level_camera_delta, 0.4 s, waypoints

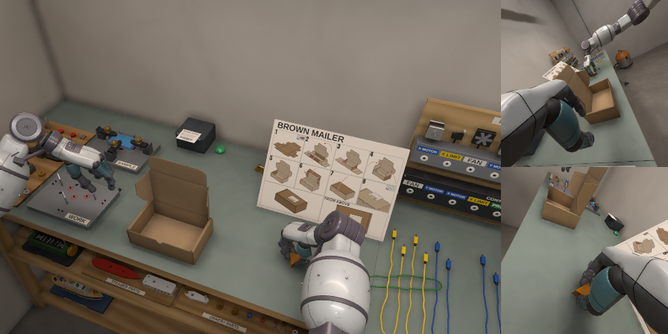R 160 986 684, 0 100 0, -63 0 78, 20, tips 22 37 153, 30 77 154, 6 76 155. L -418 853 831, 24 97 -2, -97 24 5, 24, tips 21 -27 153, 22 -89 154, 8 -54 93. Base. Camera 1009, 2 68 74, 100 -3 0

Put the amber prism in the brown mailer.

R500490500500500500485t500508498i500496499m500495499 Lt500500500i500500500m500500500 B500500500
